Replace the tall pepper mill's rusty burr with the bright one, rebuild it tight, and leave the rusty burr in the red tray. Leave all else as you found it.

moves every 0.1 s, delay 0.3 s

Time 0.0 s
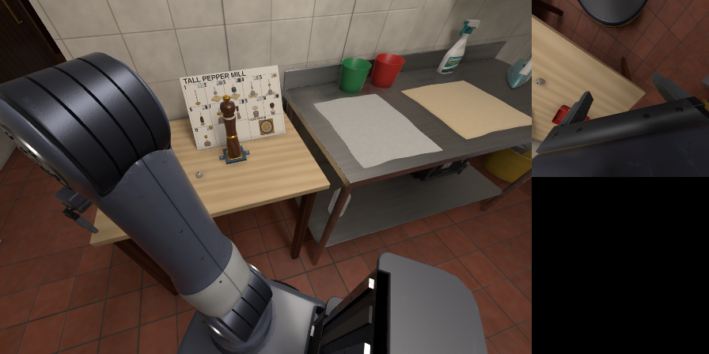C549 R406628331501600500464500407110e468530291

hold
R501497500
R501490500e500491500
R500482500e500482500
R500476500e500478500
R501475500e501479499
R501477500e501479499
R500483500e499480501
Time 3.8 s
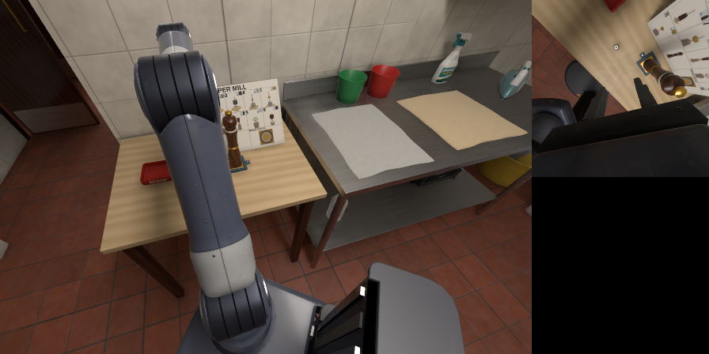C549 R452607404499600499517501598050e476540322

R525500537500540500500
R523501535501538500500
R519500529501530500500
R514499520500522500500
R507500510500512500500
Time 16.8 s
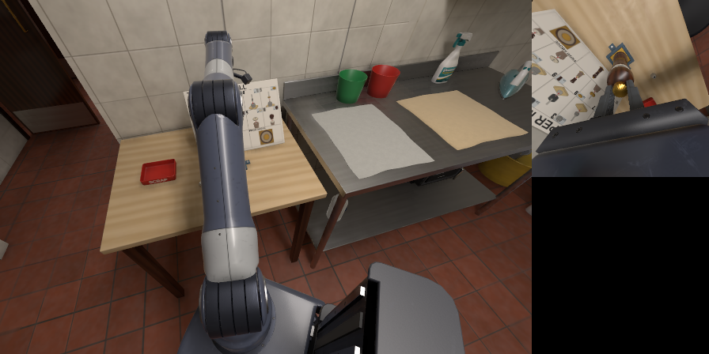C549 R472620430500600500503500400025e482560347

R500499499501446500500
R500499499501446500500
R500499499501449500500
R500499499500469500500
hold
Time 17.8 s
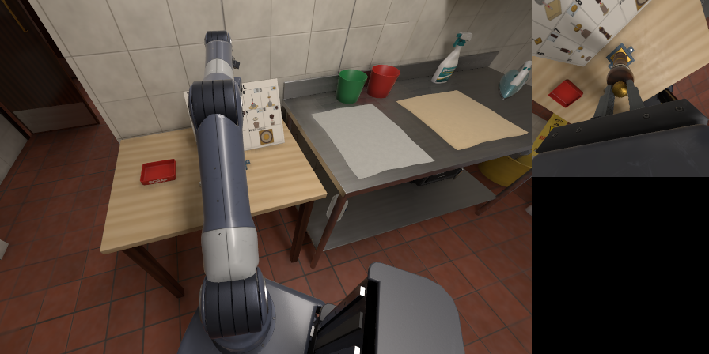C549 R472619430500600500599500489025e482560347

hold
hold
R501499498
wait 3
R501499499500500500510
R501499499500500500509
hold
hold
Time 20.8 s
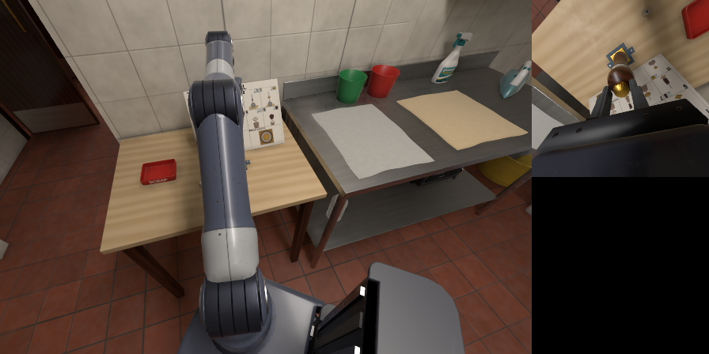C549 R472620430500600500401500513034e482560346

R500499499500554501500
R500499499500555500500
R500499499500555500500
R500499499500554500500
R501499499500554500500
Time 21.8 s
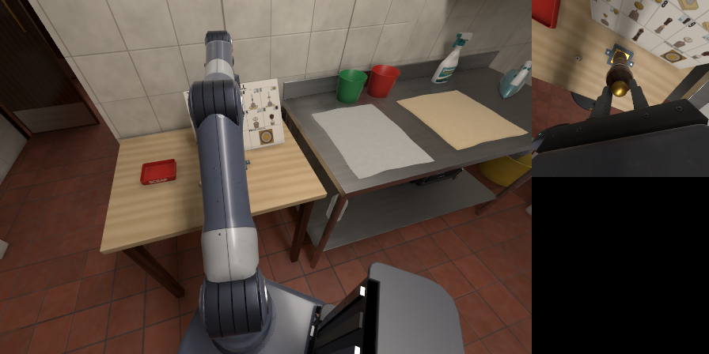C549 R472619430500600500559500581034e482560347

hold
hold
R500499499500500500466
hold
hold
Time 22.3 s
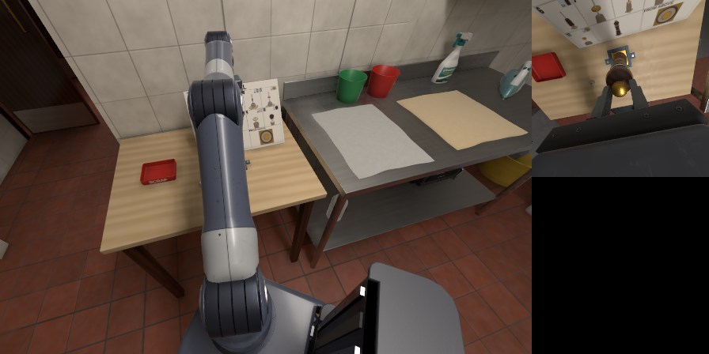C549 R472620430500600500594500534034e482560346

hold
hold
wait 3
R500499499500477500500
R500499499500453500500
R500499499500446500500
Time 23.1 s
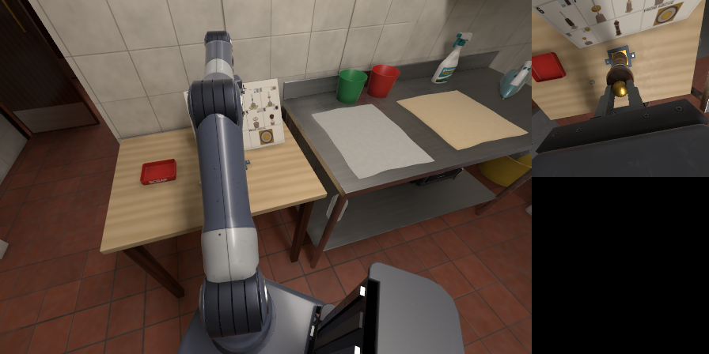C549 R472619430500600500594500533025e482560346

R501499499500446500500
R501499499500446500500
R501499499500446500500
R500499499500445499500
R500499499500446499500
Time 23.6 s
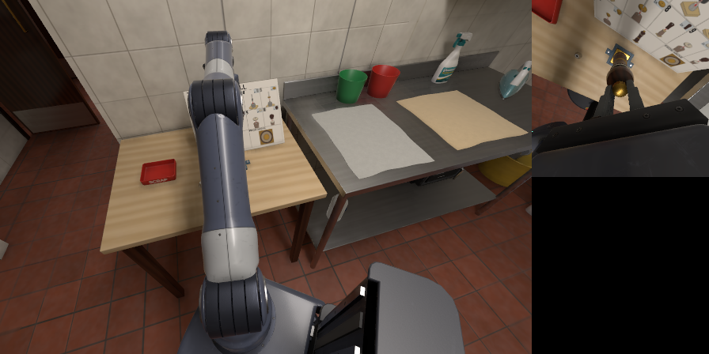C549 R472619430500600500536500593025e482560346

R501499499500446499500
R501499498500446500500
R501499498500446500500
R500499498500445499500
R500499499500445499500
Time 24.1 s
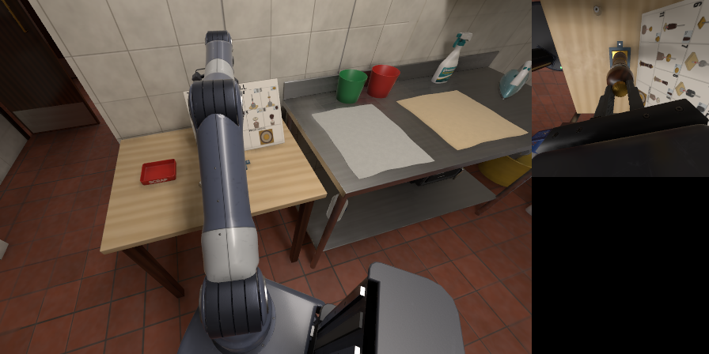C549 R472619430500600500438500578025e482560347

R501499499500445499500
R501499499500446499500
R501499498501446499500
R501499498501445499500
R501499499500446499500
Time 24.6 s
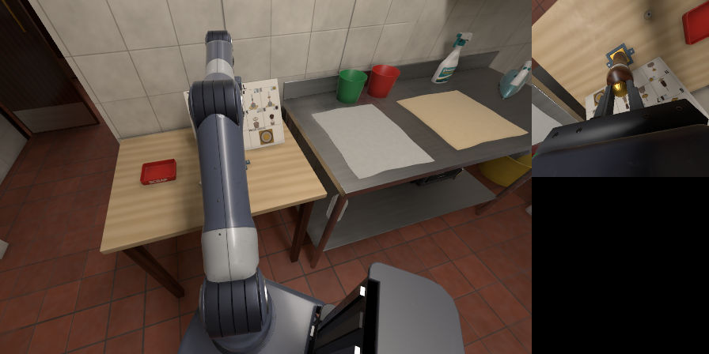C549 R472619430499600500401499485025e482560347

R501499500500446499500
R501499499501445499500
R501499499501445499500
R501499499501445499500
R500499499501445499500
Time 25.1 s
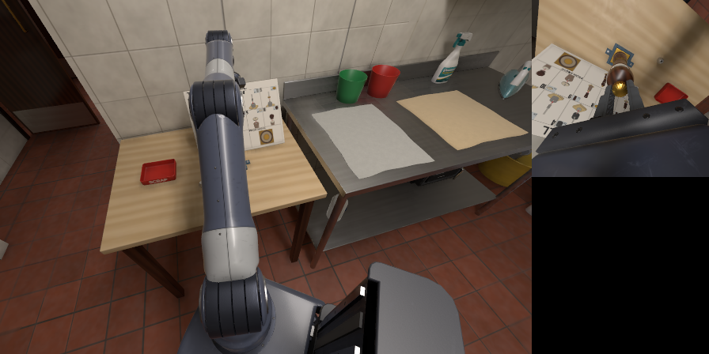C549 R472619430499600499462499407025e482560347

R500499499501446500500
R500499499501446500500
R500499499501446500500
R500499499501446500500
R501499499500450500500
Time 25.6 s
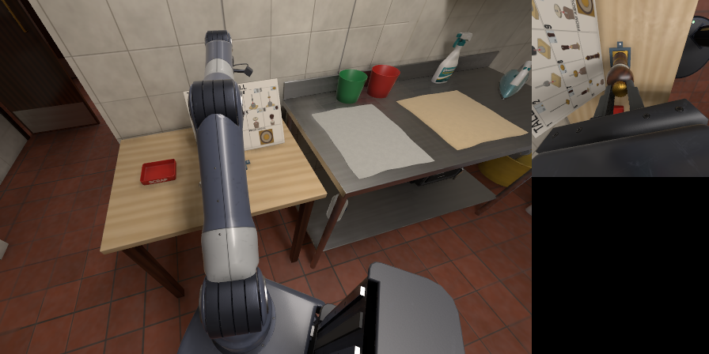C549 R472619430500600500561500421025e482560347

R501499499500469500500
R500499499500489500500
hold
hold
R501499499500500500510
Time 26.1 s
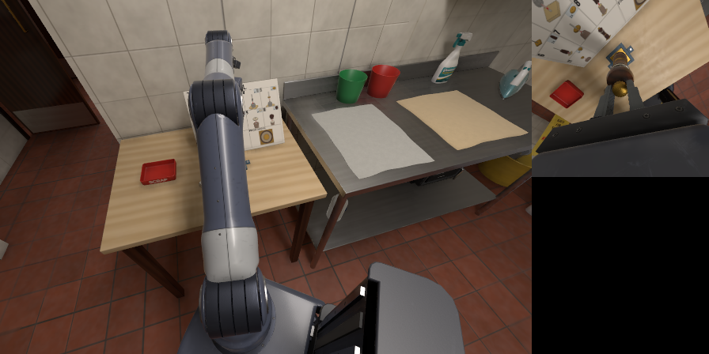C549 R472619430500600500599500488025e482560347

R501499499500500500509
hold
hold
R499500499500504500500
R500500499500523500500
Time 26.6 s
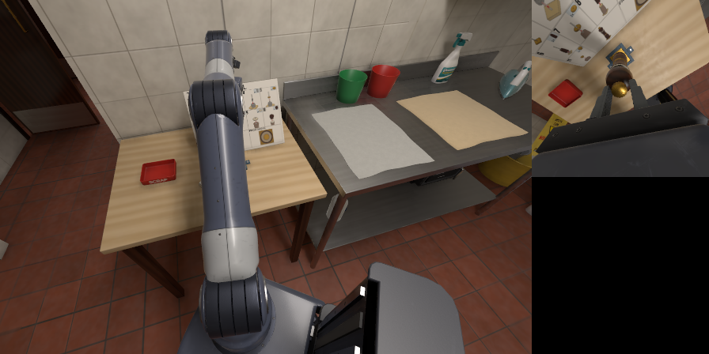C549 R472619430500600500599500489034e482560347

R500499499500544500500
R500499499500553500500
R500499499500554500500
R500499499500554500500
R500499499500555500500
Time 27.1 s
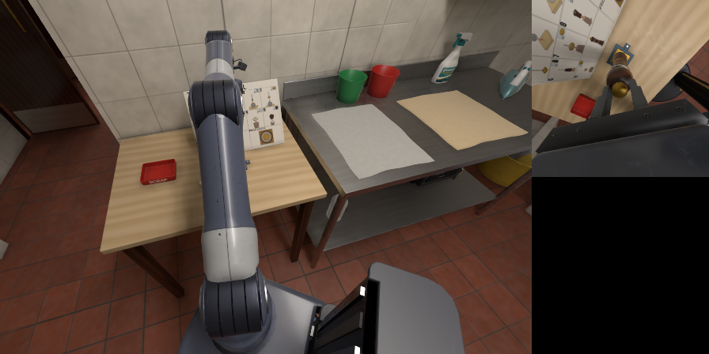C549 R472619430500600500585500447034e482560347

R500499499500554500500
R500499499500554500500
R500499498500555500500
R500500498500555501500
R500499499500554501500
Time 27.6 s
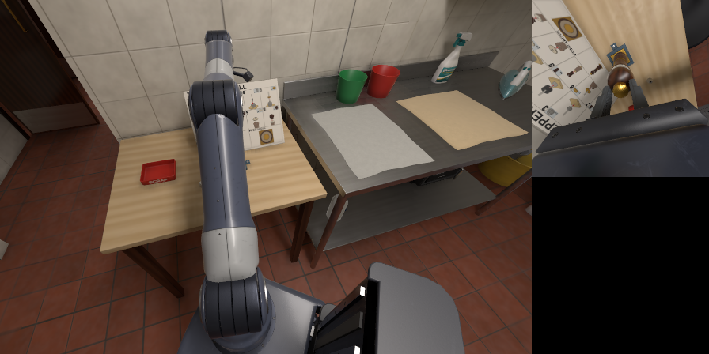C549 R472619430500600500498500400034e482560347

R500499499500554500500
R500499499500555500500
R500499499500555500500
R500499499500554500500
R500500499500554500500
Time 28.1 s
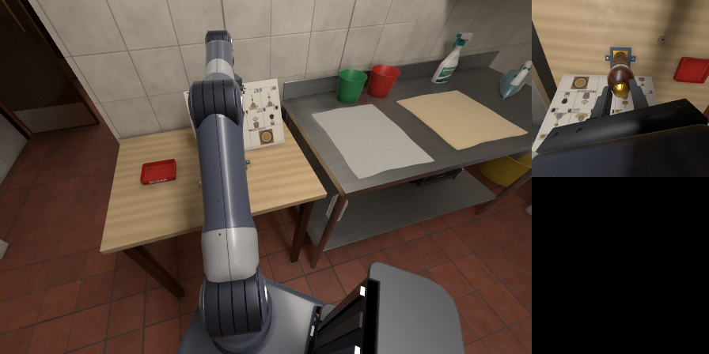C549 R472619430500600500412500452034e482560347

R500499499500554501500
R500499499500555501500
R500499499500555500500
R500500499500554500500
R500499499500554500500
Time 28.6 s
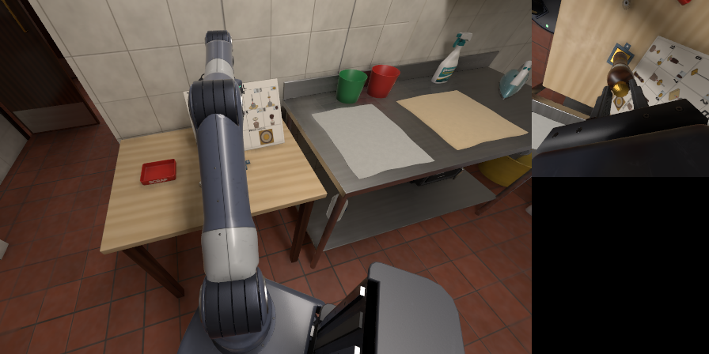C549 R472619430500600500414500552034e482560347

R501499499500554500500
R500499499500554500500
R500499499500554500500
R500499499501554500500
R500500499501554500500
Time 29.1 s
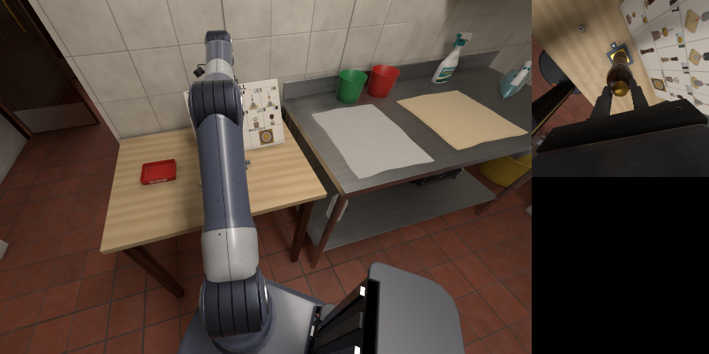C549 R472619430500600500501500600034e482560347

R500499498500554501500
R500499499500551501500
R500499499500531500500
R500499499500511500500
hold
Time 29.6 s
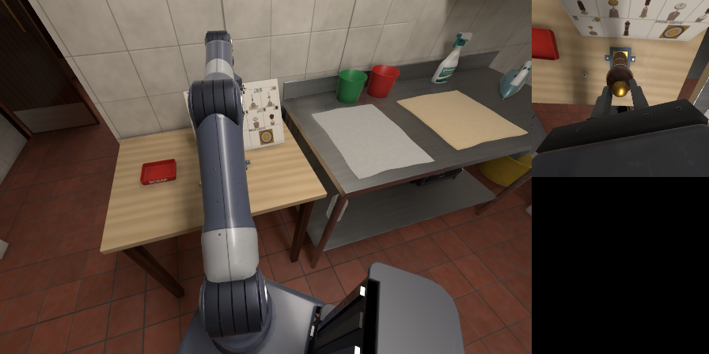C549 R472619430500600500586500551034e482560346

R500499499500500500466
hold
hold
hold
hold
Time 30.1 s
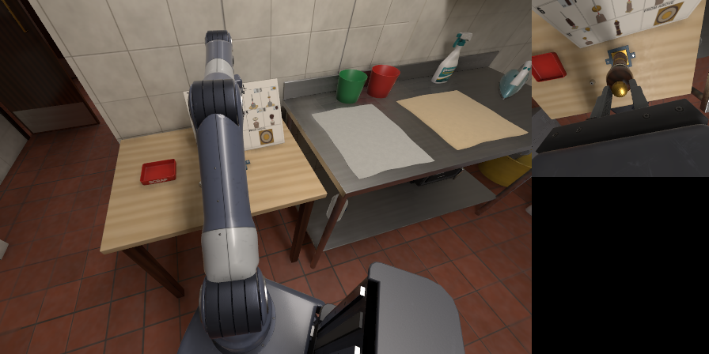C549 R472619430500600500594500533030e482560347

hold
R501499499500477500500
R501499499500454500500
R501499499501446500500
R500499499501446499500
R500499499500445499500
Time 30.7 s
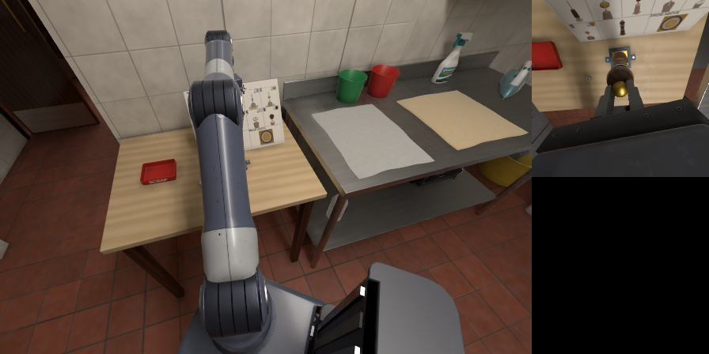C549 R472619430500600500583500555025e482560347

R501499499500445499500
R501499499501446500500
R501499499501446500500
R500499499500446499500
R500500499500445499500
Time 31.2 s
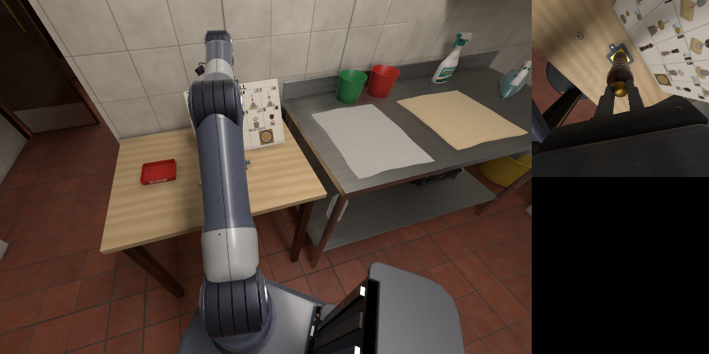C549 R472619430500600500495500600025e482560347

R501499499501445500500
R501499499500446500500
R500499499500446500500
R500499499501445499500
R501499498501445500500
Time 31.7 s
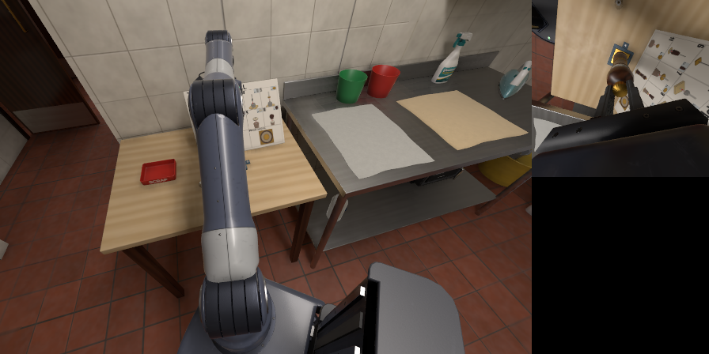C549 R472619430500600500411500546025e482560346

R501499499500446500500
R501500499500446499500
R500500499500446499500
R501499499500446499500
R501499499501446499500
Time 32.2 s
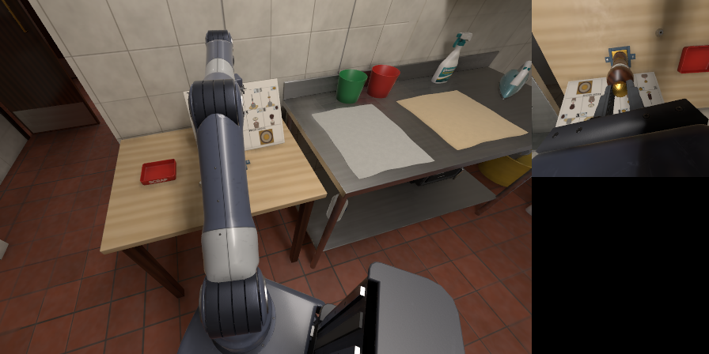C549 R472619430499600500416499446025e482560347

R501499499501446499500
R501500499501445499500
R500500499500446500500
R500500499500446500500
R500499499501445500500
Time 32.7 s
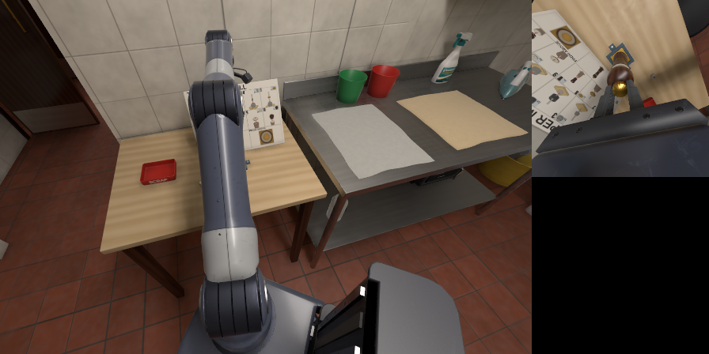C549 R472619430500600500503500400025e482560347

R500499499501445500500
R501499499500446499500
R501499499500449499500
R501499499501469500500
R501500499501490500500
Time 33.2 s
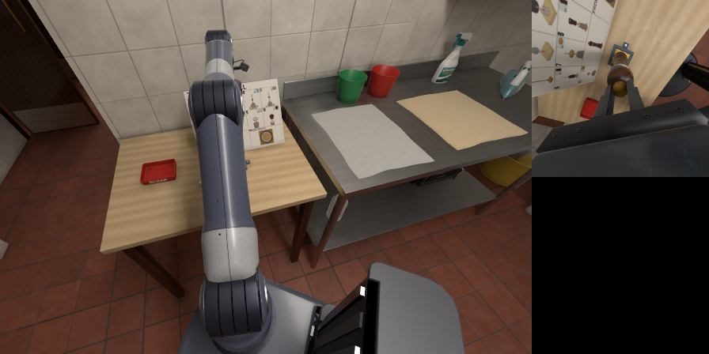C549 R472619430500600500588500453025e482560347

R500500499500498500500
hold
hold
R501500499500500500510
R501500499500500500509
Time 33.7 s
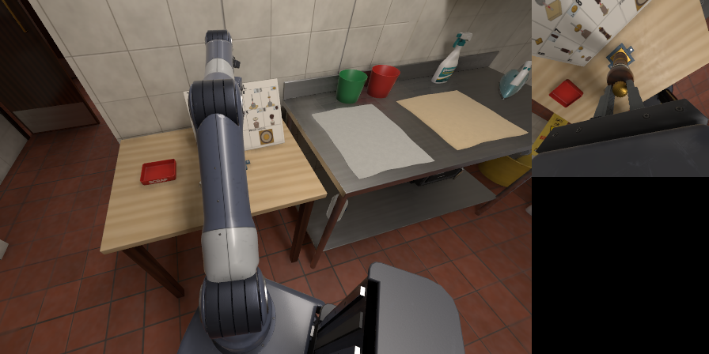C549 R472619430500600500599500489025e482560347

hold
hold
R499498499500504500500
R500498499500523500500
R500499499500544500500
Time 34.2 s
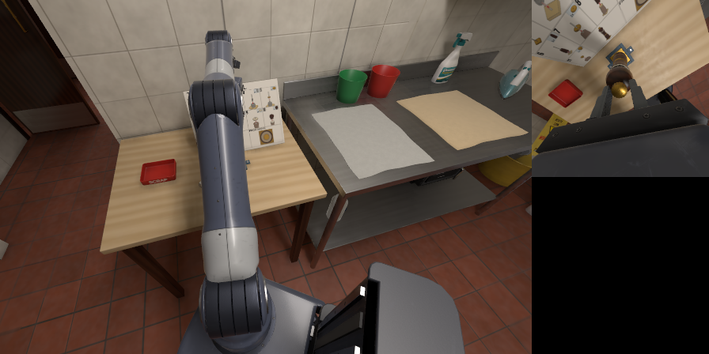C549 R472619430500600500599500489034e482560347

R500499499500553500500
R500499499500554500500
R500500499500555500500
R500500499500554500500
R500499498500554500500
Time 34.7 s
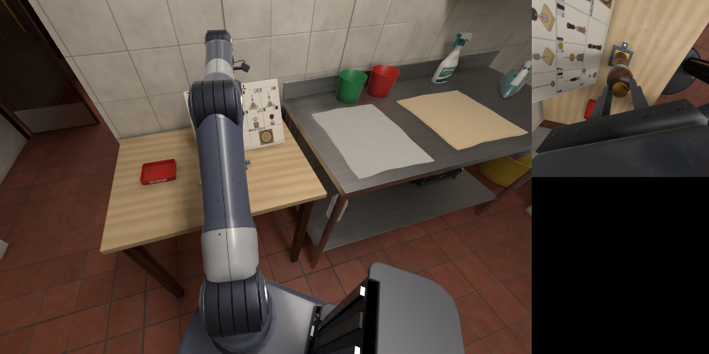C549 R472619430500600500572500430034e482560347

R500499498500555500500
R500499499500554501500
R500499499500554501500
R500499499500555500500
R500499499500554500500
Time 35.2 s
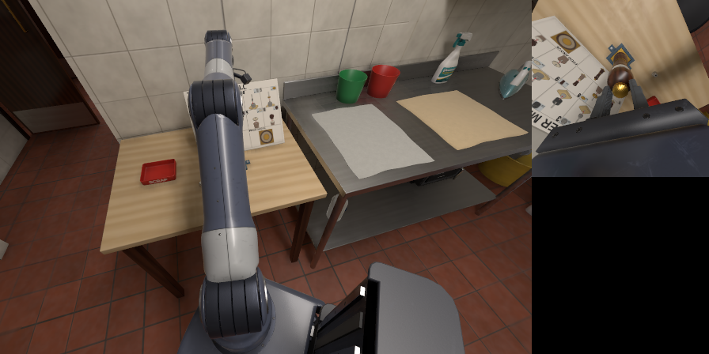C549 R472619430500600500477500403034e482560347

R500500499500554500500
R500499499500554500500
R500499499500555501500
R500499499500555501500
R500499499500554500500
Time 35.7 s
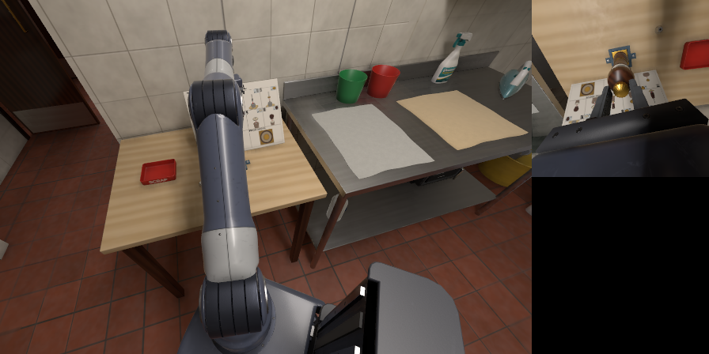C549 R472619430500600500404500471034e482560347

R500499499500554500500
R500499499500554500500
R500499499500554500500
R500500499500554501500
R500500499501554501500
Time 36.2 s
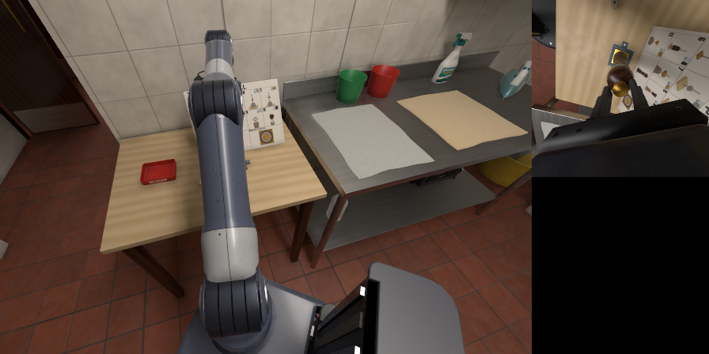C549 R472619430500600500427500568034e482560347

R501499499500554500500
R500499499500555500500
R500499499500554500500
R500499498500554500500
R500499499500554500500
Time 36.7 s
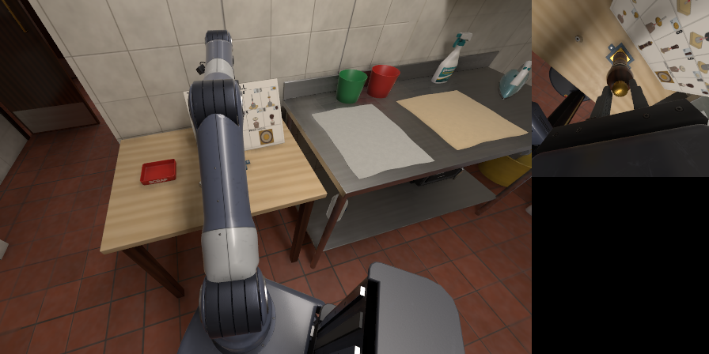C549 R472619430500600500522500598034e482560347

R500499499500551500500
R500499499500532500500
hold
hold
R500500499501500500466
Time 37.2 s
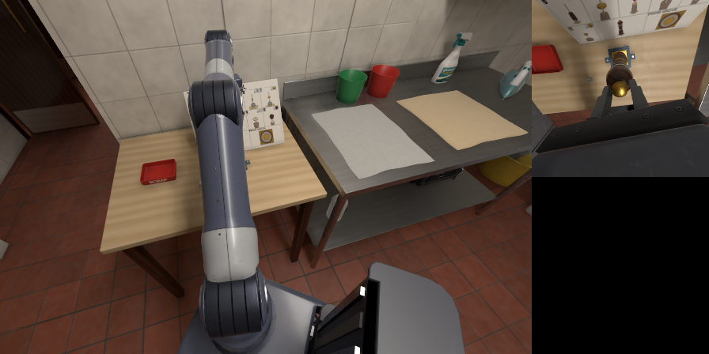C549 R472619430500600500593500537034e482560347

hold
hold
hold
hold
hold
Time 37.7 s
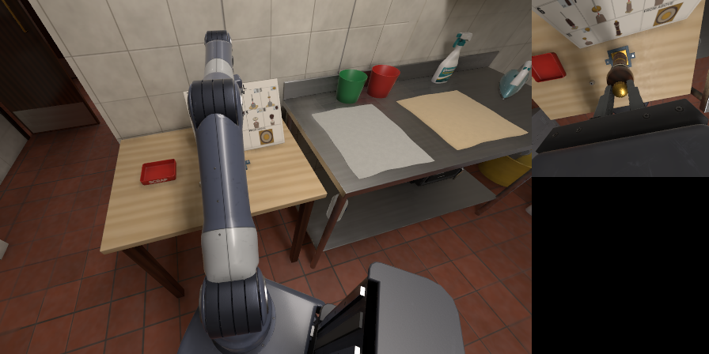C549 R472619430500600500594500533025e482560346

R500499499500478500500
R500499499500456500500
R501499499500449500500
R501499499500448500500
R501499499500448500500
R500499499500449499500
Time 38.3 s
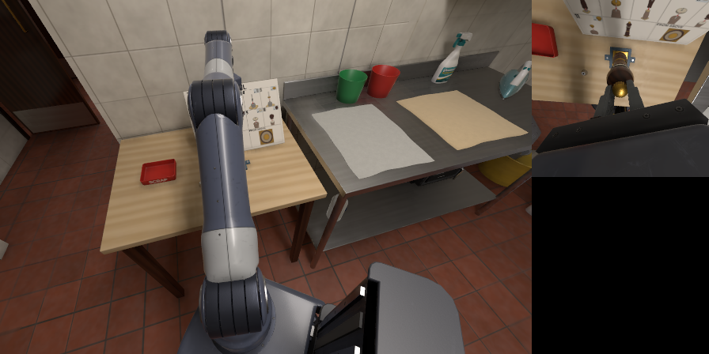C549 R472619430500600500572500569025e482560346

R500499499500448499500
R501498499500448499500
R501498499500448500500
R501499499500448500500
R500499498500449499500
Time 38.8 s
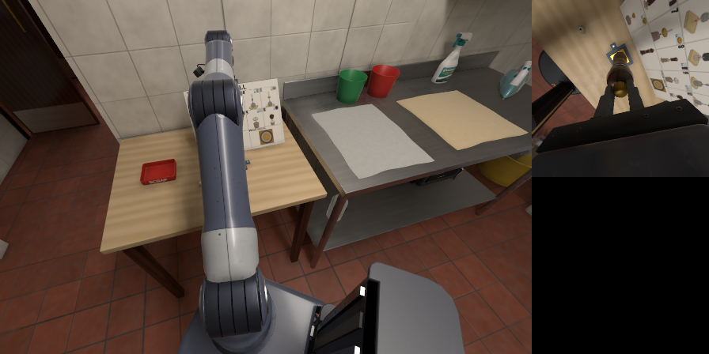C549 R472619430500600500481500598025e482560346

R500499498500448499500
R500499499500448500500
R501499499500452500500
R501499498500470500500
hold
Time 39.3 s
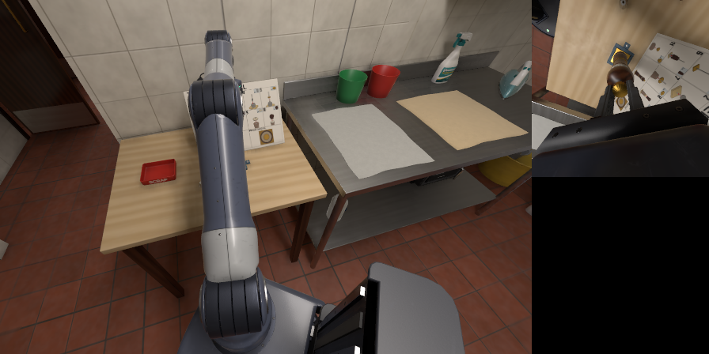C549 R472619430500600500408500538025e482560346

R500499499500498500500
hold
hold
R501495498
R501492498
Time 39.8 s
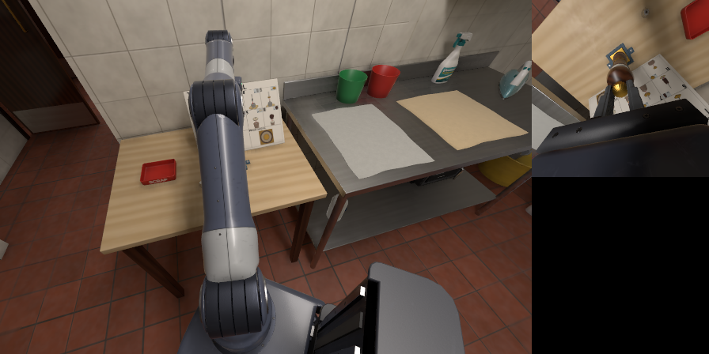C549 R472619430499600500400499502025e482560347

hold
hold
hold
hold
hold
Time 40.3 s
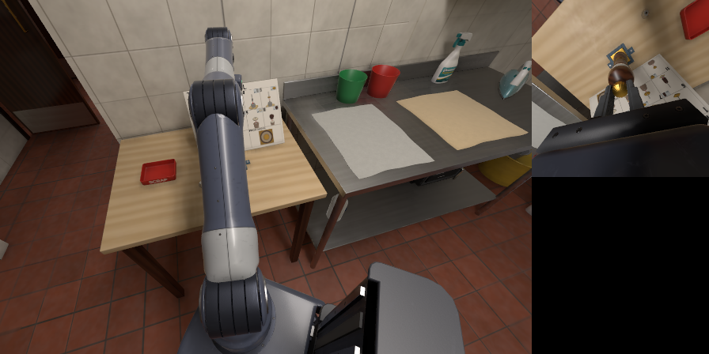C549 R472617430500600499400500502025e482560347

R499499500
hold
R499499499
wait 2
R501492498501502499500
R503487498501504499500
R506490498500510500500
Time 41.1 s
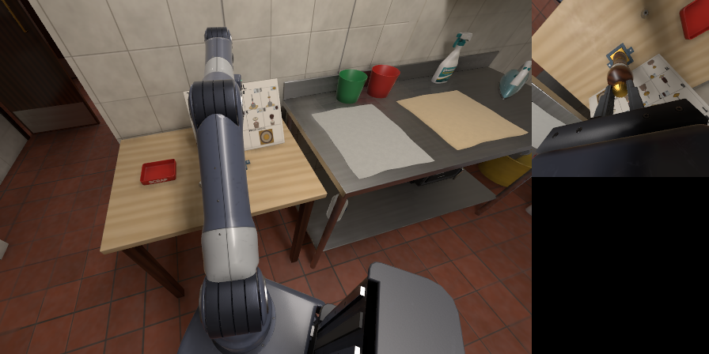C549 R472617430500600500400500502025e482560347

R510499498500518500500
R515504498500525500500
R518506497500530500500
R518507496500532500500
R518507496500531500500
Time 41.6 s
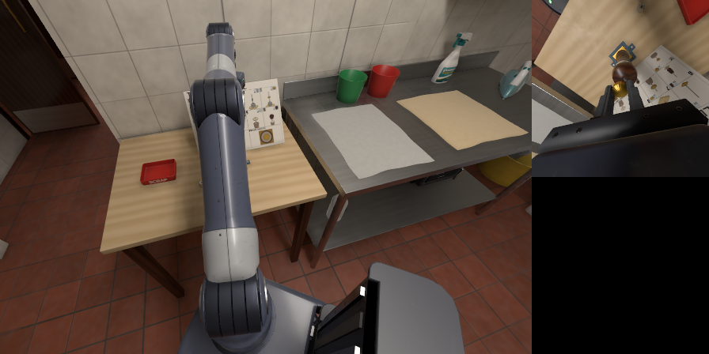C549 R475615430501600500403500523025e483559346

R518506497500531500500
R518507497501532500500
R518508496501532500500
R518509496500531500500
R518513497500531500500
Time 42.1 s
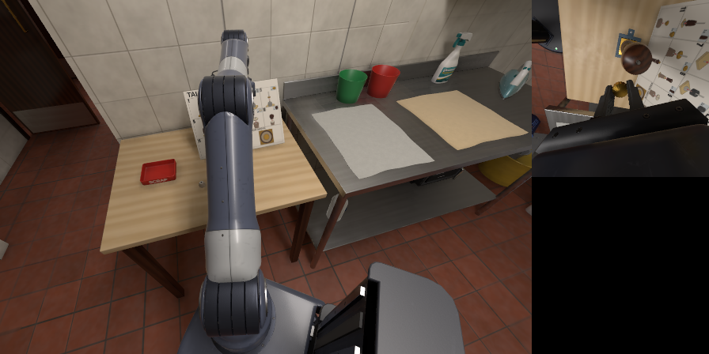C549 R485619429501600500433501575025e487557345

R518520497500532500500
R518527497500532500500
R518535497500532500500
R516542497501529500500
R515546497501526500500
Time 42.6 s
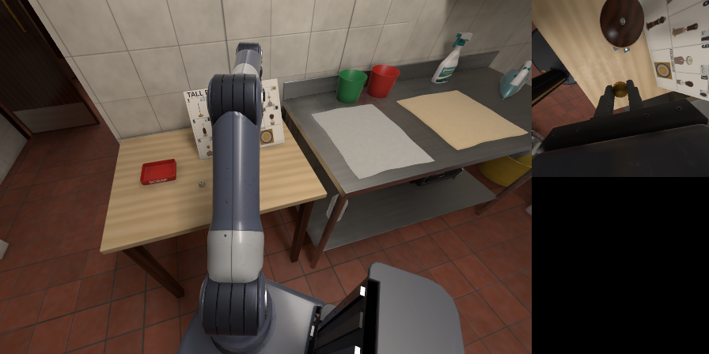C549 R495628427501600499488501599025e492556344

R512549497500522500500
R510550498500519500500
R510550498501517500500
R509549498501515500500
R506545498500512500500
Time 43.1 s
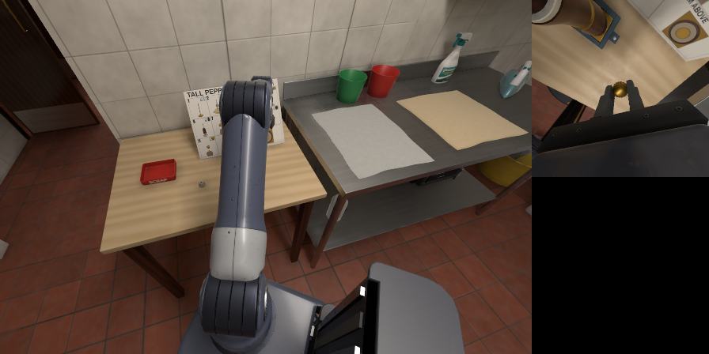C549 R503653426500600499538501593025e496561348

R504539499500509500500
R503533499501505500500
R502527499501502500500
R500518499
R500509499
